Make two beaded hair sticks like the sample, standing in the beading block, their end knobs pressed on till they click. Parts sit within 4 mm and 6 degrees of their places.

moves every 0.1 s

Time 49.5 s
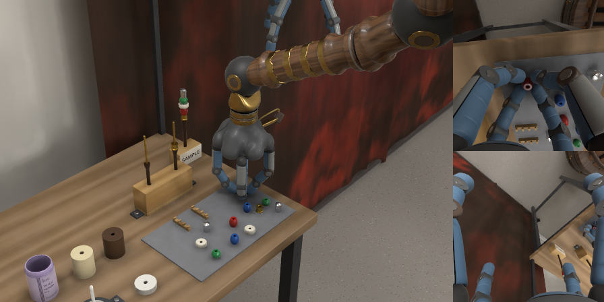C532 R546641602500600500427500432195t500390679i609500679m500609679r391500679e623589535 L509705532500600500600500493017t500518679i520500679m500481679r482500679e577580474

Lt500494500m500505500r506500500
Lt500500499i500499500m500500499r506500499
Lt500497497i497500498m500505497r504500497
Lt500494496i493500496m500509495r507500495
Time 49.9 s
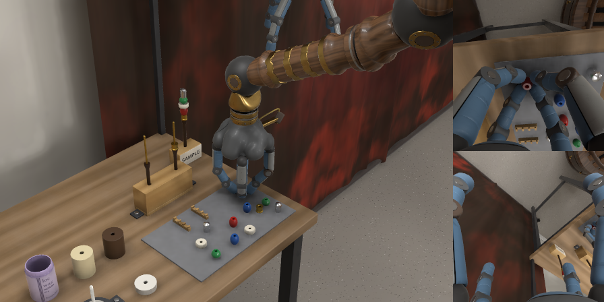C532 R546641602500600500427500432195t500390679i609500679m500609679r391500679e623589535 L509705532500600500600500493015t500516679i519500679m500482679r485500679e577580474

Lt500495498i493500497m500507497r504500497
hold
hold
hold
L500491499
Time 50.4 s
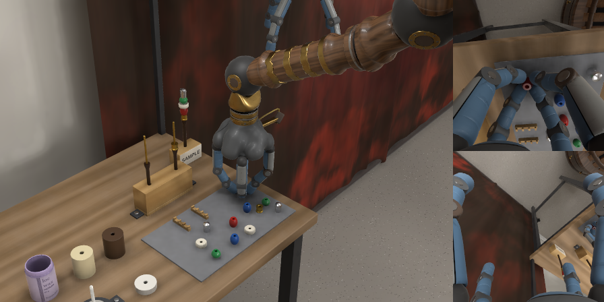C532 R546641602500600500427500432195t500390679i609500679m500609679r391500679e623589535 L509705532500600500600500493014t500516679i519500679m500483679r485500679e577580474

L500481499
L497470499e513494505
L493461499i493500497m501507497e513492508
L488457500t500495498i492500496r505500498e508492509
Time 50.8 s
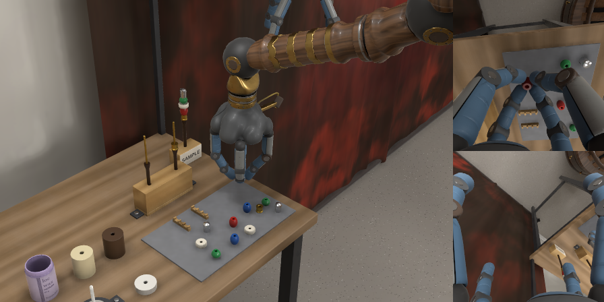C532 R546641602500600500427500432195t500390679i609500679m500609679r391500679e623589535 L508695532500600501600500493014t500516679i519500679m500483679r485500679e584578475

L483456500e501491511
L478457500e496491514
L475458500i493499496e492491517
L473459501
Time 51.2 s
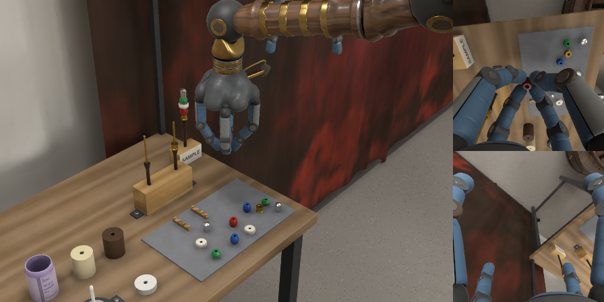C532 R546641602500600500427500432195t500390679i609500679m500609679r391500679e623589535 L500676533500600501600500493014t500516679i519500679m500483679r485500679e584574480

L471460500
L469462501
L467465501
L465470501
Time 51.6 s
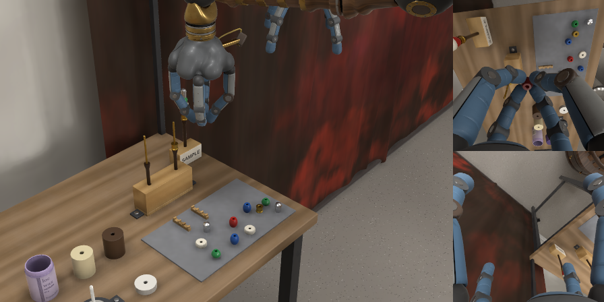C532 R546641602500600500427500432195t500390679i609500679m500609679r391500679e623589535 L485657535500600500600500493014t500516679i519500679m500482679r485500679e577570487

L466476501
L472485500e475489515
L480493500e481492511
L490497499
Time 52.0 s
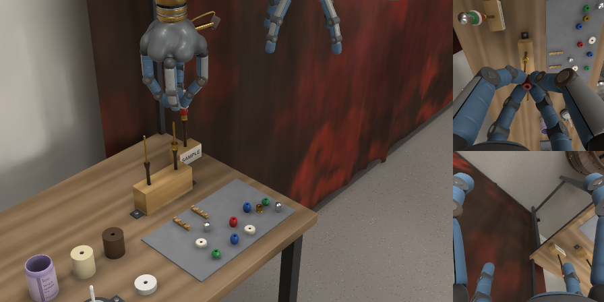C532 R546641602500600500427500432195t500390679i609500679m500609679r391500679e624589534 L473650536501600500600499493014t500516679i519500679m500482679r485500679e568566493

L497499498
hold
hold
hold
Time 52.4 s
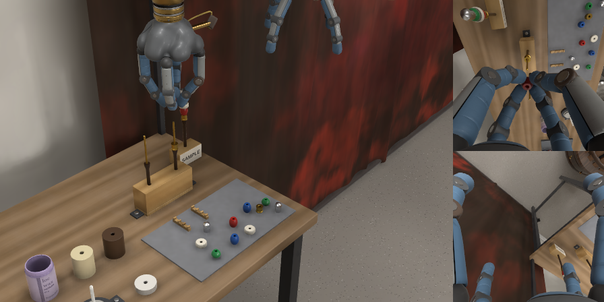C532 R546640602500600500427500432195t500390679i609500679m500609679r391500679e624589534 L472650536500600500600500493014t500516679i519500679m500482679r485500679e567566494

hold
hold
hold
L501500498
Lt501496498m501508496r504500498
